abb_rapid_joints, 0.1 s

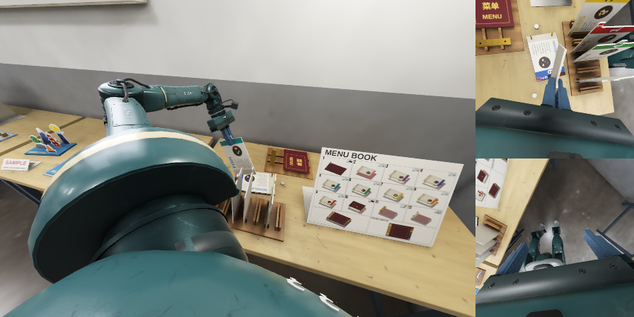R joints 139 43 -108 106 -52 97 -121, 375 -182 457, 0 0 -100, 0 -100 0, 110. L joints 57 97 -70 76 -53 80 -92, 341 570 218, 18 -46 -87, -91 -42 3, 2. Torso joints 484. Base. Head 59 40. Camera 73 73 602, 40 65 -64, 86 -52 0
T_ROB_R: MoveAbsJ [139.4,43.5,-108.4,106.2,-52.1,97.1,-120.7], vmax, fine, tool0;
T_ROB_R: g_MoveTo 110.0;
T_ROB_L: MoveAbsJ [57.2,97.4,-70.3,76.0,-53.0,79.8,-92.0], vmax, fine, tool0;
T_ROB_L: g_MoveTo 2.4;
Set_torso [484.3];
Set_base [0.0,0.0,0.0];
Set_head [58.8,40.1];

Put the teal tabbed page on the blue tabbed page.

T_ROB_L: MoveAbsJ [54.4,93.4,-74.3,67.1,-35.4,80.6,-81.1], vmax, fine, tool0;
T_ROB_L: g_MoveTo 0.0;
Set_base [-0.2,0.1,0.0];
Set_head [58.7,40.1];
